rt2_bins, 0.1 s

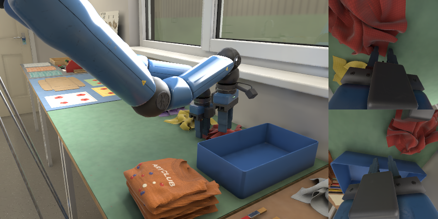R 651 -110 877, 5 0 -100, 92 38 5, 28. L 677 30 793, 4 -3 -100, -100 -9 -4, 27. Base. Camera 41 -688 1209, 51 80 -32, 84 -54 0

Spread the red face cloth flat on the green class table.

0 128 128 128 128 128 128 178 128 128 128 128 128 128 191 128 128 128
